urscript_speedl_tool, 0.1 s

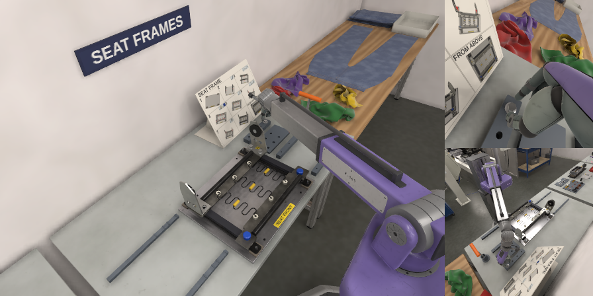R 183 933 1243, -21 97 12, 63 4 77, 8, tips 15 28 122, 15 67 123, 6 36 87, -9 31 79, -18 32 70. Base. Camera 999, -3 68 74, 100 4 0

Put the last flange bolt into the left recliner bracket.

speedl(in_tool([-0.018, 0.033, 0.046, 0.09, -0.06, -0.20]), a=5)
rq_move(231)
set_thumb([0.000, 0.000, 0.000])
set_index([0.000, 0.000, 0.000])
set_middle([0.000, 0.000, 0.000])
set_ring([0.000, 0.000, 0.000])
set_little([0.000, 0.000, 0.000])
set_base([0.000, 0.000, 0.00])
